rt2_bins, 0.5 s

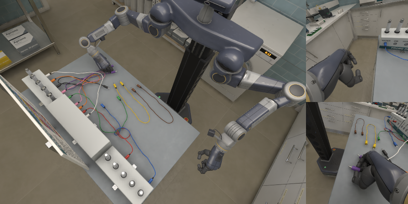R 302 -407 -4, -41 10 -91, 24 97 0, 3, tips 18 32 106, 18 57 108, 7 44 74, -10 40 65, -21 39 59. L 438 402 130, 24 -34 -91, -82 -58 0, 10, tips 17 -29 106, 18 -64 108, 7 -44 74, -10 -40 66, -21 -39 60. Base. Camera 745 274 982, -40 -26 -88, -68 73 10

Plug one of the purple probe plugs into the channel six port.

0 131 131 142 128 128 119 255 127 127 129 128 129 129 128 128 125 128 127 125 129 128 126 128 128 128 128 128 128 229 128 128 128 128 128 128 128 128 128 128 128 128 128 128 128 128 128 128
